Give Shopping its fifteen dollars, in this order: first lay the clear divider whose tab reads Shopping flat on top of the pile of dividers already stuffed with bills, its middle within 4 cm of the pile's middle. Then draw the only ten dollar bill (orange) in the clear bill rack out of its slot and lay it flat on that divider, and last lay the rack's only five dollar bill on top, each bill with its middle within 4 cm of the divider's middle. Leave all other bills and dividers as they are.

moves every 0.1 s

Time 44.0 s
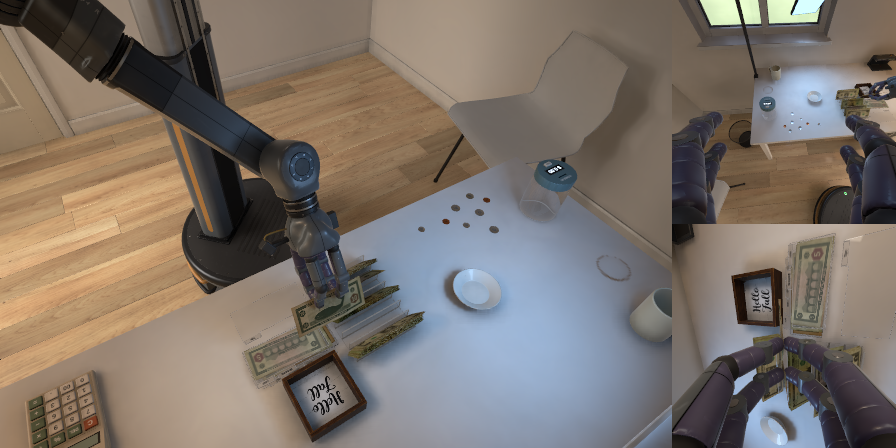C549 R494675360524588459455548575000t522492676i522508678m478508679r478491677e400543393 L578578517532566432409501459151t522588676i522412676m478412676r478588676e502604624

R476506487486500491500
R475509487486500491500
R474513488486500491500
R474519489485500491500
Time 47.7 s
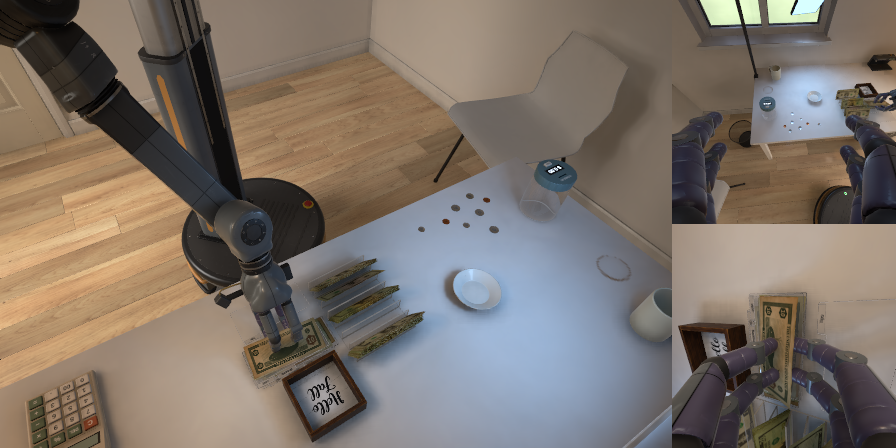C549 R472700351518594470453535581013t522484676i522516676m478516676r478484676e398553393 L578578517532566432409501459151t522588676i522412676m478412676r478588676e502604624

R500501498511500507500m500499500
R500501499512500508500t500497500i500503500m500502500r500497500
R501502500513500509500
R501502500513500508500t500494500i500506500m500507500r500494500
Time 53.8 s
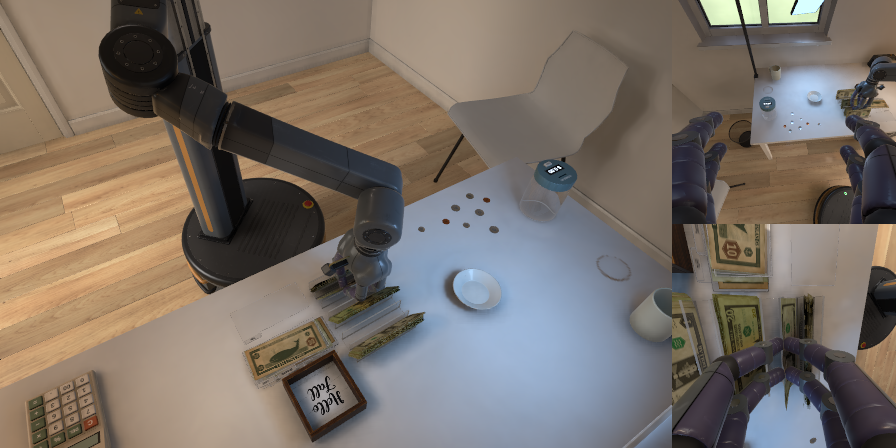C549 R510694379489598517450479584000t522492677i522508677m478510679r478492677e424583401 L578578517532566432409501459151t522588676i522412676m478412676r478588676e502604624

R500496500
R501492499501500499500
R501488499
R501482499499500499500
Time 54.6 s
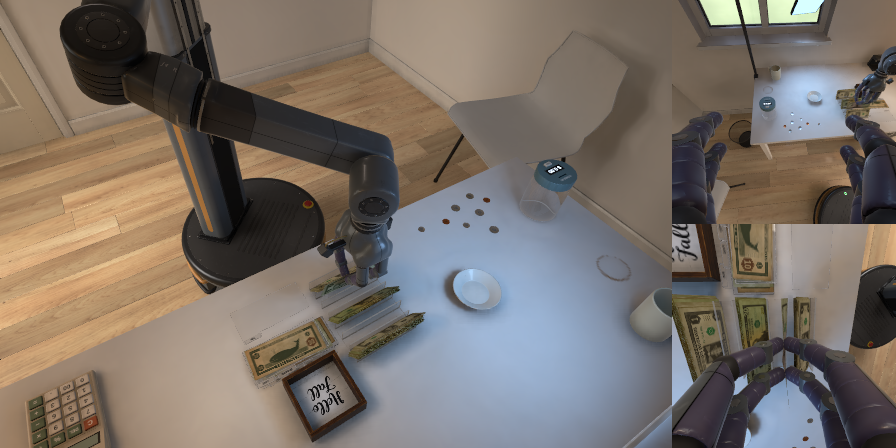C549 R510679378496600508449491585000t522492677i522508678m478509679r478492677e415573396 L578578517532566432409501459151t522588676i522412676m478412676r478588676e502604624

R485483488483500490500
R478491483481501489500
R474498480481501489500
R473501479482500489500
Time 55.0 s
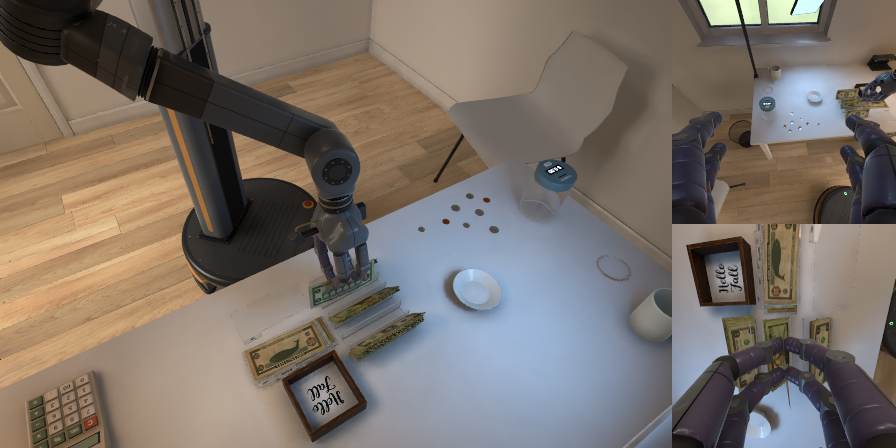C549 R502675370511598480451522584000t522492677i522508678m478509679r478492677e403555393 L578578517532566432409501459151t522588676i522412676m478412676r478588676e502604624

R475503480483499489500
R476504482484500490500
R478504483485500490500
R479504483485500491500
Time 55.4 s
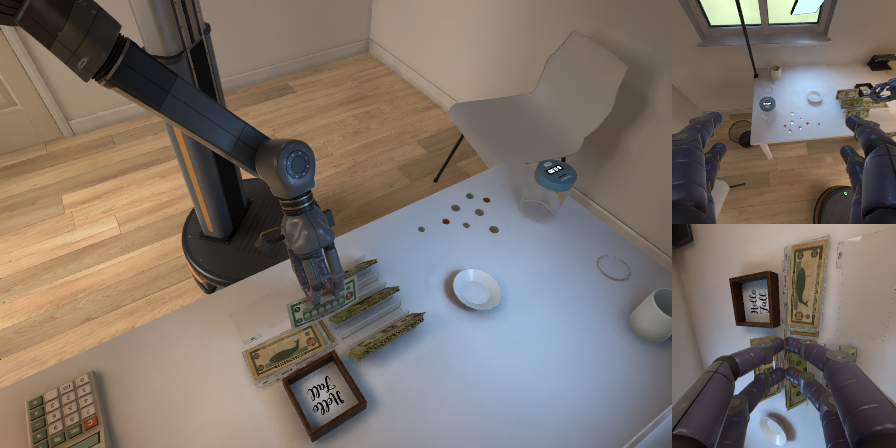C549 R492675361525587458456549575000t522493677i522509678m478509679r478493677e398543393 L578578517532566432409501459151t522588676i522412676m478412676r478588676e502604624

R478507483485500491500
R477510484486500491500
R476515485485500491500
R475521487485500490500
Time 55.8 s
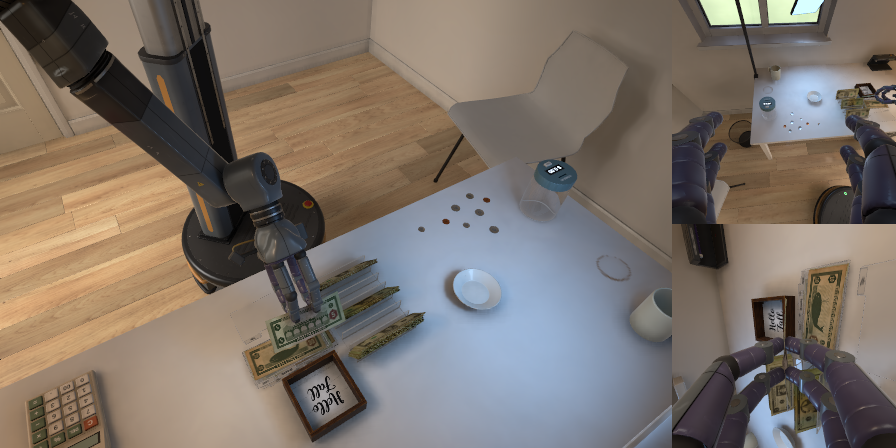C549 R483679353535572440463569562000t522493676i522509678m478509679r478493677e397545393 L578578517532566432409501459151t522588676i522412676m478412676r478588676e502604624

R477523490486499491500
R480520493488499493500
R486515496492500495500
R491510497495500497500
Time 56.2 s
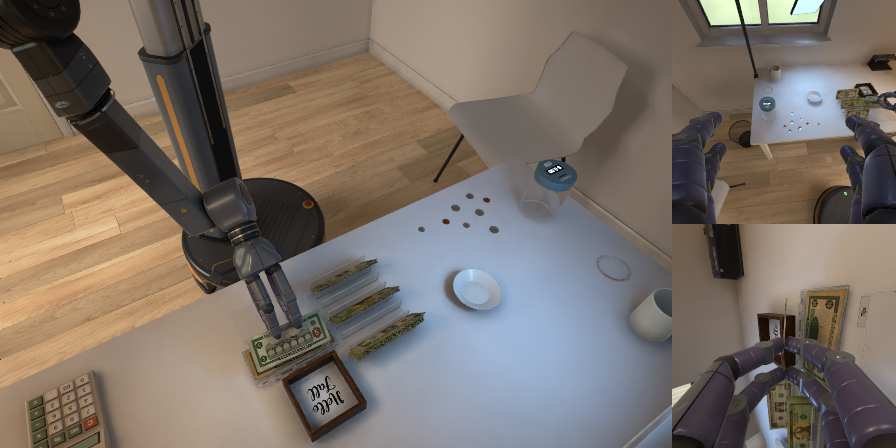C549 R474688350542557430471582549000t522493676i522509678m478509679r478493677e397555394 L578578516532566432409501459151t522588676i522412676m478412676r478588676e502604624

R496505498497500498500
hold
hold
hold
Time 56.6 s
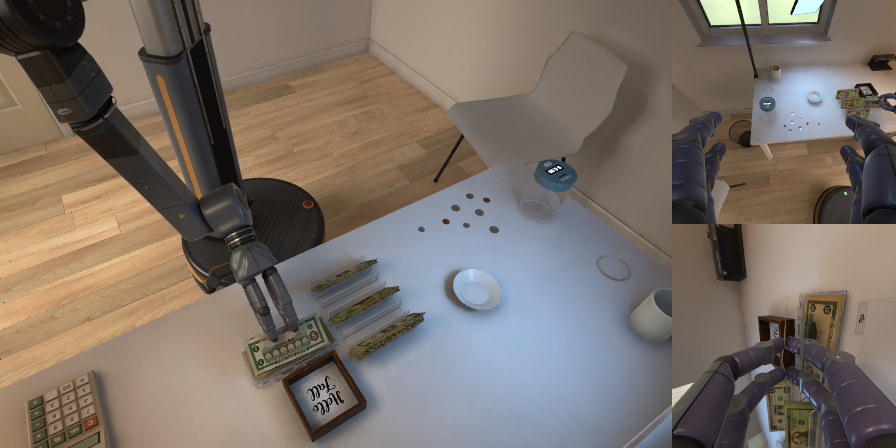C549 R473689349543555428473584547000t522493676i522509678m478509679r478493677e397557394 L578578517532566432409501459151t522588676i522412676m478412676r478588676e502604624

hold
hold
hold
hold
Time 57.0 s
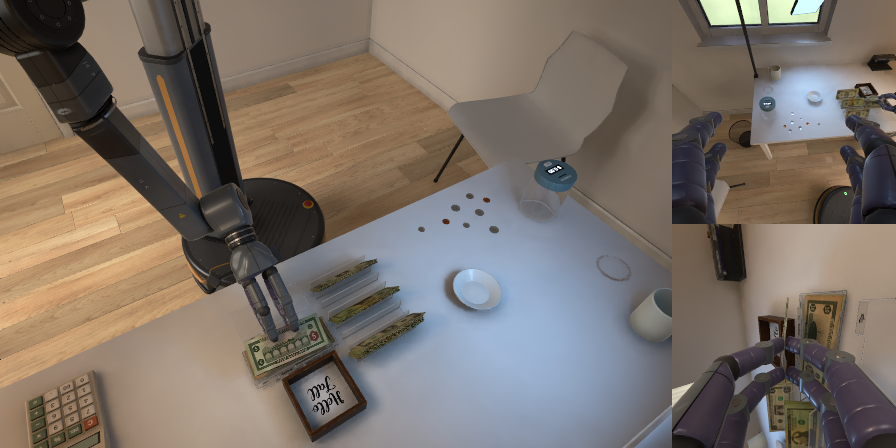C549 R473689349543555428473584547000t522493676i522509678m478509679r478493677e397557394 L578578517532566432409501459151t522588676i522412676m478412676r478588676e502604624

hold
R500502500
R499506500
R499511501
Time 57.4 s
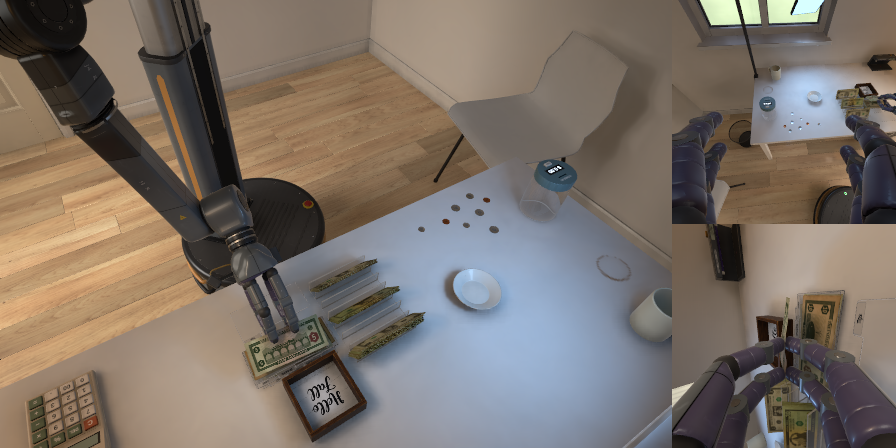C549 R473690349543555428473584547000t522493676i522509678m478509679r478493677e397558395 L578578517532566432409501459151t522588676i522412676m478412676r478588676e502604624

R498515502500500501500
R497515503
R497513505
R497510505502501501500t500503498i500493496m500491495r500506497
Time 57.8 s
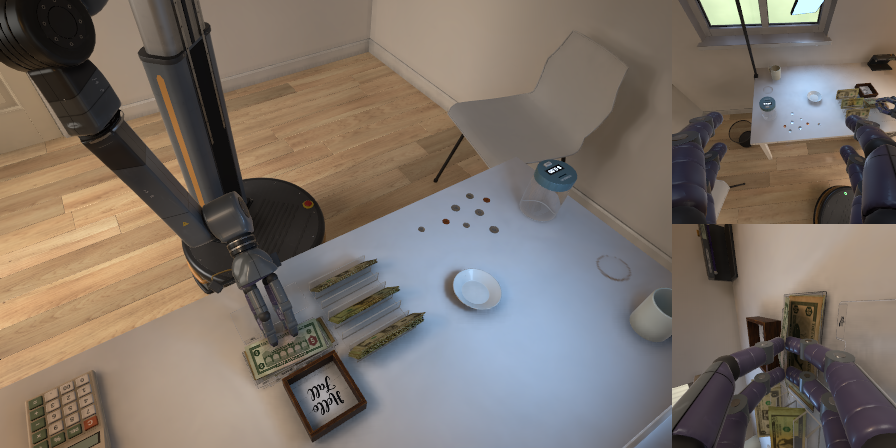C549 R472697351542555428472583548000t522493676i522509678m478509679r478493677e397564396 L578578516532566432409501459151t522588676i522412676m478412676r478588676e502604624

R497508505505501503500t500496499i500501497m500500496r500498498
R499504501511500507500t500492500i500506498m500506497r500492499
R500501498517500511500t500491500i500506498m500506498r500492499
R502499497519500511500i500506500m500506500r500493500
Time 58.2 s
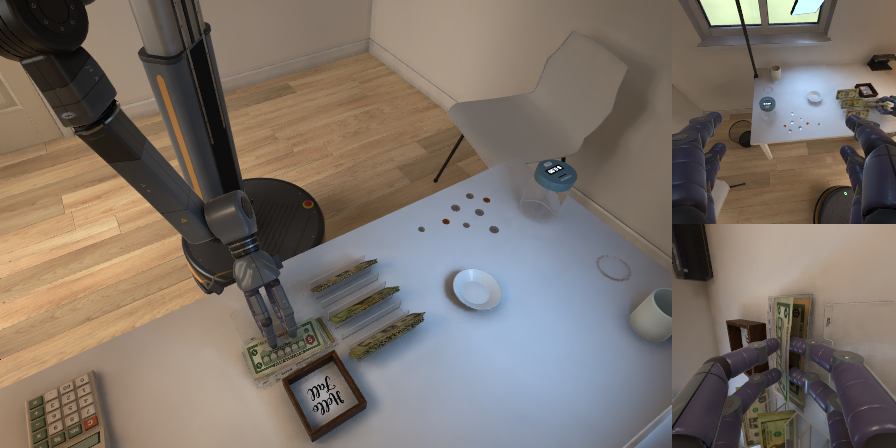C549 R471699351534572440463569562010t522485676i522514675m478514676r478486675e397559395 L578578517532566432409501459151t522588676i522412676m478412676r478588676e502604624

R502498498519500511500t500498500i500503500m500503500r500497500
R501498498517500510500m500501500
R502499498514500508500
R501500499512500507500
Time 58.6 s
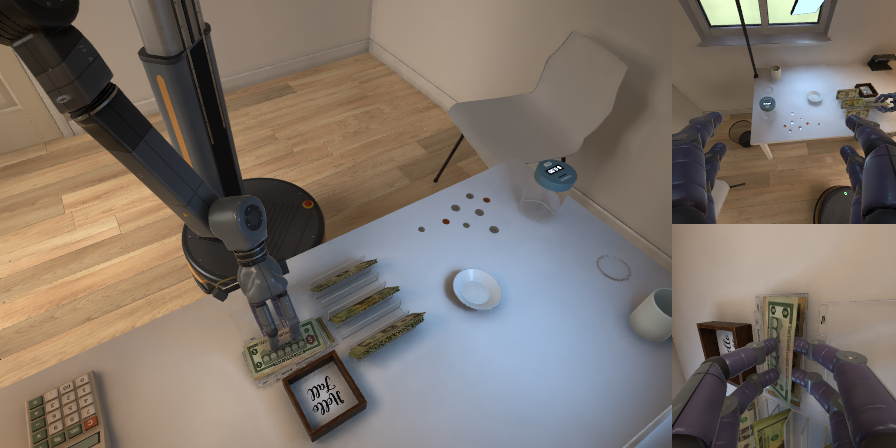C549 R472700351524588459455548576013t522484676i522516676m478516676r478484675e398552394 L578578517532566432409501459151t522588676i522412676m478412676r478588676e502604624

R501500498511500506500
R500501498511500507500
R501501498510501507500
R500501499510501507500
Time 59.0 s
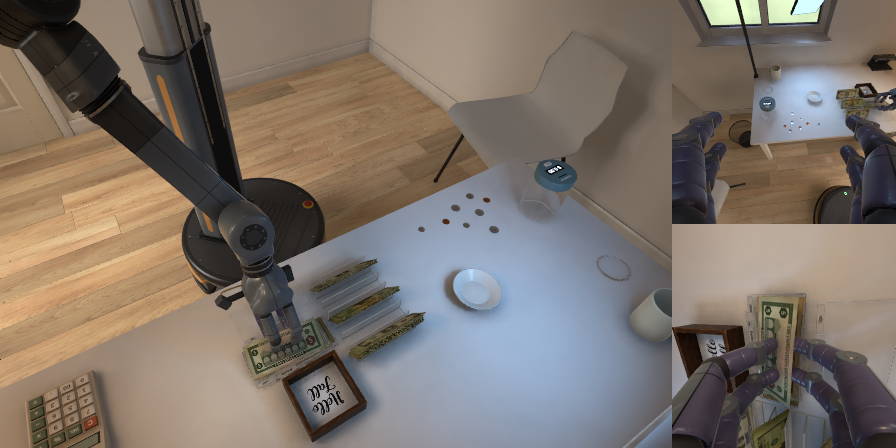C549 R472700351516595473452531582013t522484676i522516676m478516676r478484675e399552393 L578578517532566432409501459151t522588676i522412676m478412676r478588676e502604624

R500501499511500507500
R500501499512500507500t500497500i500502500m500503500r500497500
R501502500513500508500
R501501500511500508500t500494500i500506500m500506500r500494500
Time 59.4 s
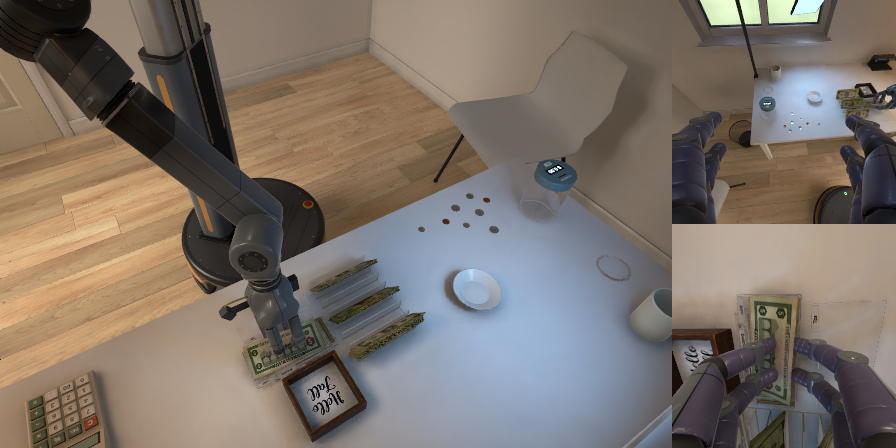C549 R472701351506599491450511586017t522481676i522518676m478518676r478482675e401557393 L578578517532566432409501459151t522588676i522412676m478412676r478588676e502604624

R500501502507500505500
R498500503503500503500
R498499503
hold
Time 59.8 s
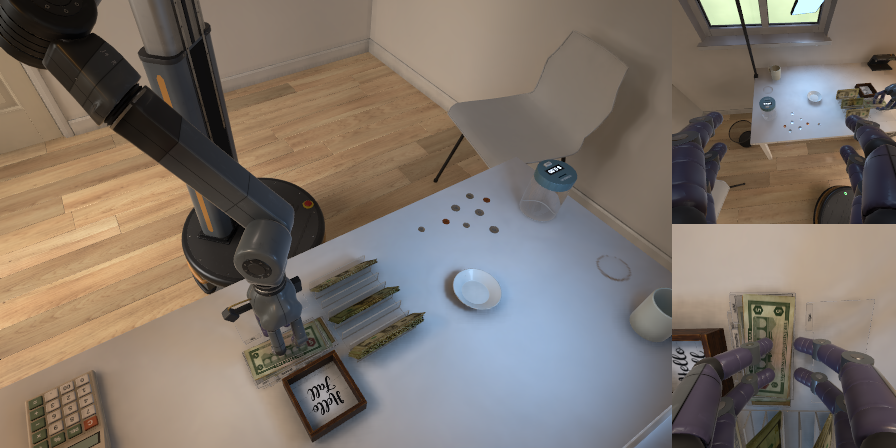C549 R471701352502600495449505586025t522477676i522522676m478522676r478478676e403559394 L578578517532566432409501459151t522588676i522412676m478412676r478588676e502604624

R498500501
R499500501
hold
hold
R500498500499500499500
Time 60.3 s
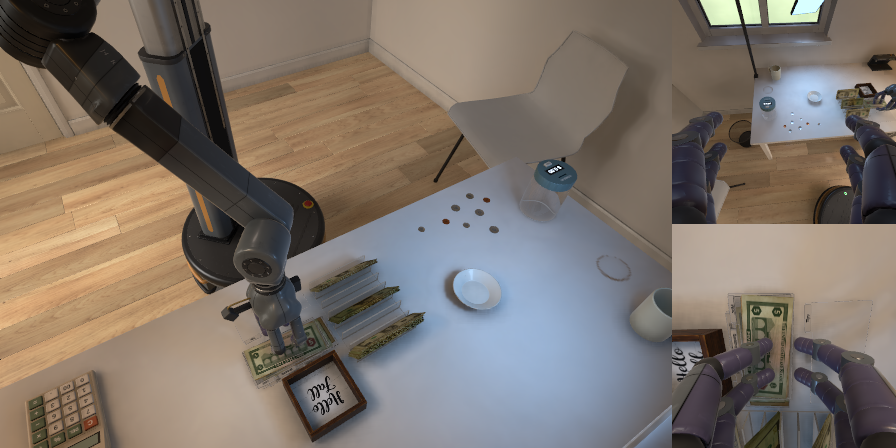C549 R471701352502600495449505586025t522477676i522522676m478522676r478478676e403559394 L578578516532566432409501459151t522588676i522412676m478412676r478588676e502604624

R500495501498500498500
R498490502495500497500
R497485503493500496500t500496500i500505500m500505500r500495500
R494481506491500494500t500487500i500513500m500513500r500487500
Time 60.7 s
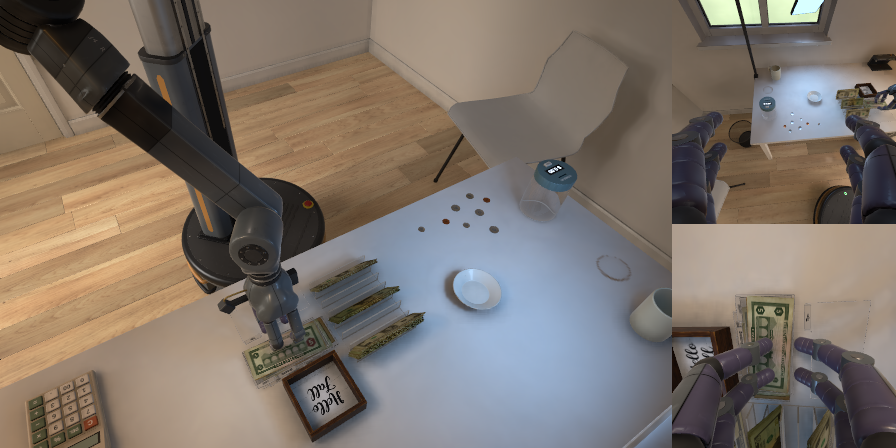C549 R471697352506599488450513585027t522477676i522523676m478523676r478477676e400552393 L578578516532566432409501459151t522588676i522412676m478412676r478588676e502604624

R493479509489500493500t500486500i500514500m500514500r500486500
R492479511489500493500
R492481513490500494500
R491482513491500494500e489479504
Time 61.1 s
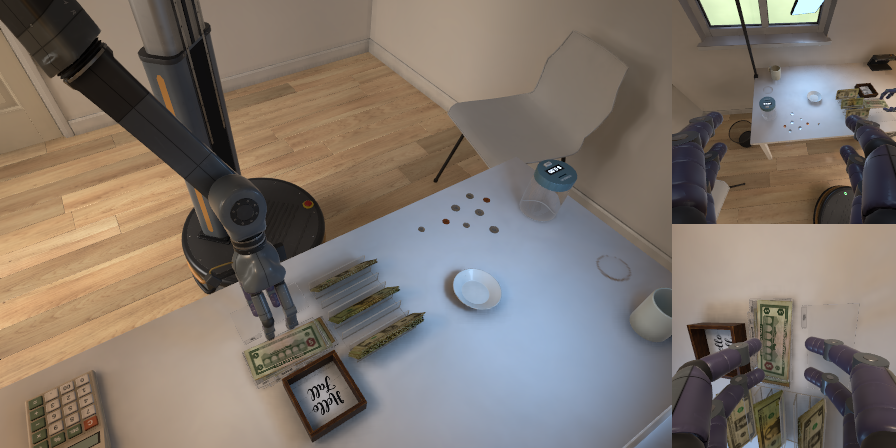C549 R468688356515595472452531582054t522463676i522537676m478537676r478463676e396538394 L578578517532566432409501459151t522588676i522412676m478412676r478588676e502604624

R491483512491500493500e487482505
R490482513490500493500e486485506
R488480515489500493500e485484507
R489477515488499493500
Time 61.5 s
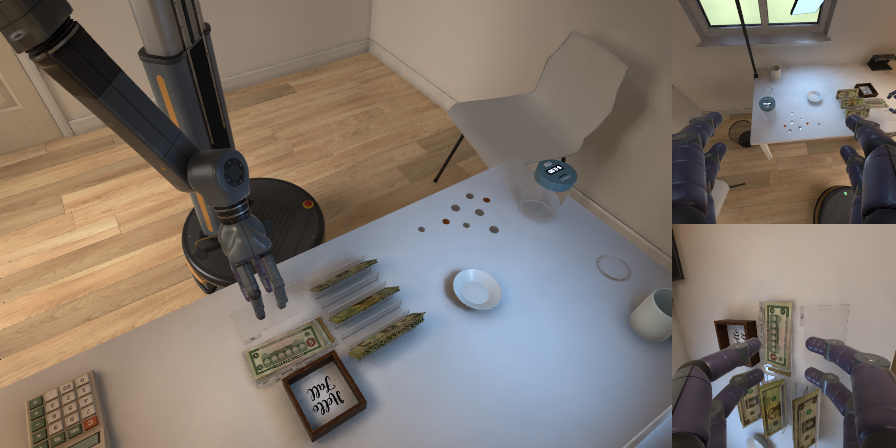C549 R464679362524588458456548576055t522463676i522537676m478537676r478463676e390531396 L578578516532566432409501459151t522588676i522412676m478412676r478588676e502604624

R488478515488499493500
R489479515488500493500
R492483512491500493500
R495489507494500495500
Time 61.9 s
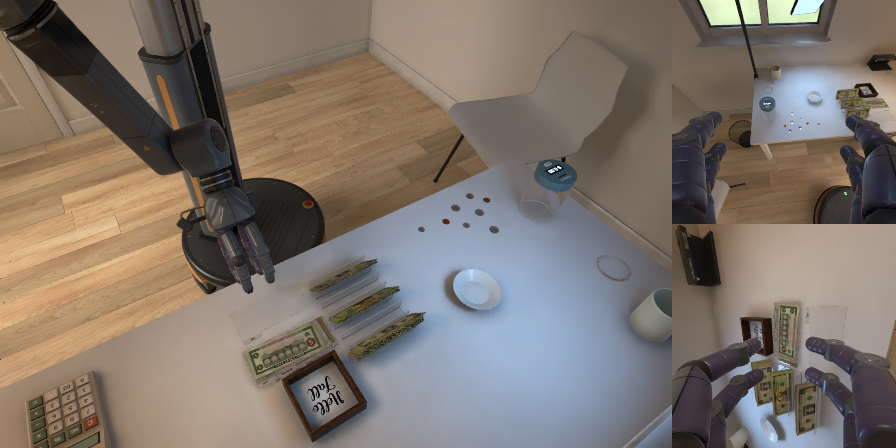C549 R459670368532577445461564567055t522463676i522537676m478537676r478463676e386526399 L578578517532566432409501459151t522588676i522412676m478412676r478588676e502604624

R497494503496500498500
hold
R500499499
hold
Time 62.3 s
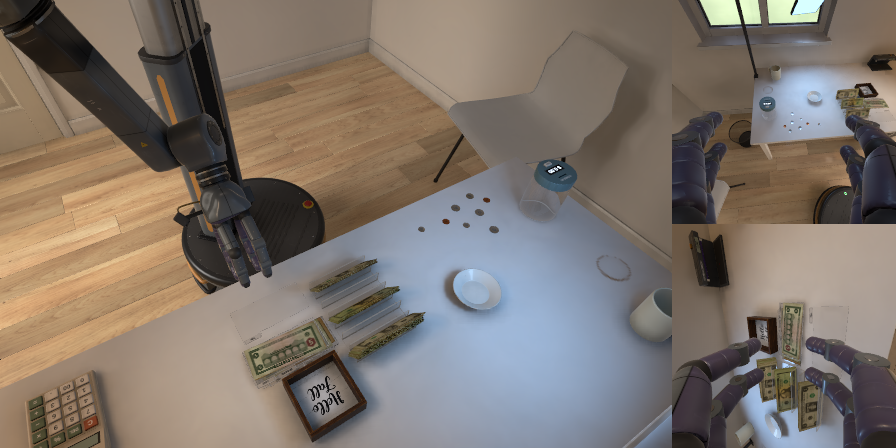C549 R459668369534575443462567564055t522463676i522537676m478537676r478463676e385525399 L578578517532566432409501459151t522588676i522412676m478412676r478588676e502604624

hold
hold
hold
hold
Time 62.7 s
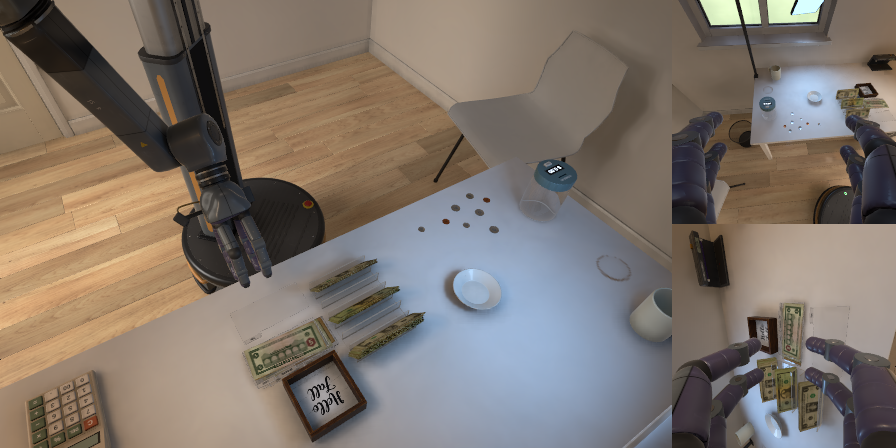C549 R458668369534575443462567564055t522463676i522537676m478537676r478463676e385525399 L578578517532566432409501459151t522588676i522412676m478412676r478588676e502604624

hold
hold
hold
hold
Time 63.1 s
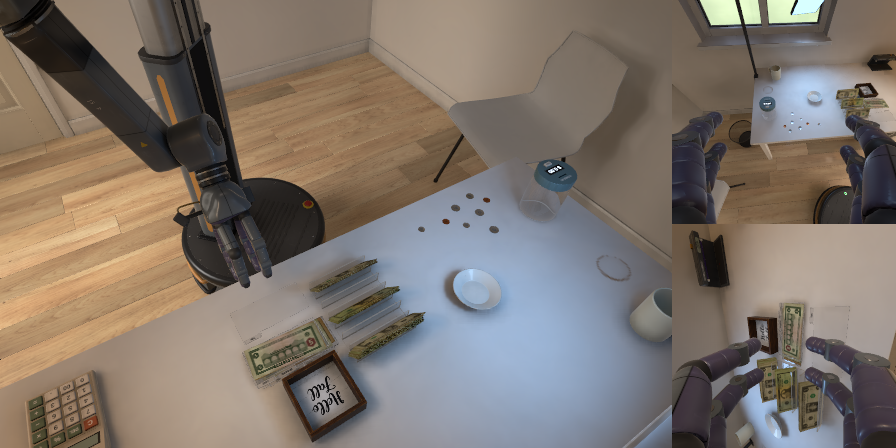C549 R459668369534575443462567564055t522463676i522537676m478537676r478463676e385525399 L578578517532566432409501459151t522588676i522412676m478412676r478588676e502604624

done
